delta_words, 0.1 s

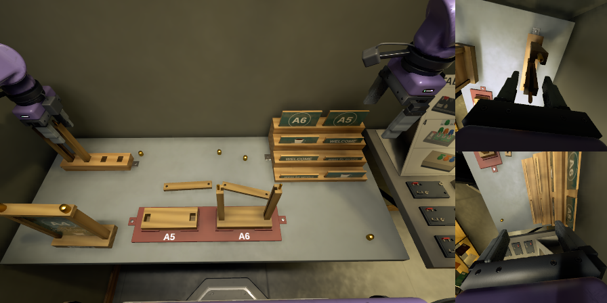R 339 354 351, 0 100 0, -1 0 100, 94. L -468 479 412, 0 100 0, -1 0 100, 50. Head -1 54. Camera 656, 0 81 58, 100 0 0

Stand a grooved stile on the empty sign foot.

R right 0 tipaway 0 L near 1 close 40
